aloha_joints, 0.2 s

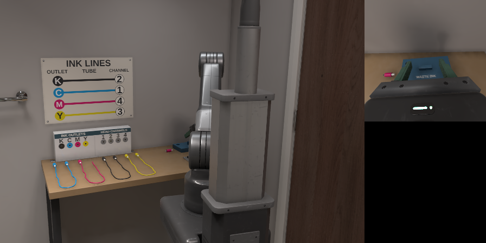R joints 21 63 77 -67 -31 -136, 798 -193 77, 82 20 -53, 23 -97 0, 72. Torso joints 471. Base. Camera -938 379 569, 93 -28 -23, -28 -96 2
[0.362, 1.107, 1.341, -1.175, -0.541, -2.375, 0.65, 0.471, 0.000, 0.000, 0.000]

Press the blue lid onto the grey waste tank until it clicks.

[0.361, 1.111, 1.341, -1.156, -0.544, -2.390, 0.65, 0.471, 0.000, 0.000, 0.000]
